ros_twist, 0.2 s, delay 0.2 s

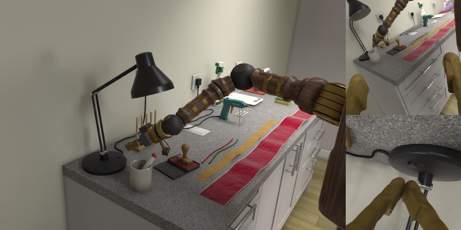R 480 -718 74, 52 -62 -59, 76 65 -1, 0. L 397 74 241, -27 -96 -7, -96 27 -3, 100. Camera 815 308 602, -42 -84 -35, -90 43 5

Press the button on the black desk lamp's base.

right_twist: {linear: {x: 0.022, y: -0.014, z: -0.008}, angular: {x: 0.00, y: 0.00, z: 0.02}}
right_gripper: {position: 0.000}
left_twist: {linear: {x: 0.000, y: 0.000, z: 0.000}, angular: {x: 0.00, y: 0.00, z: 0.00}}
left_gripper: {position: 0.100}
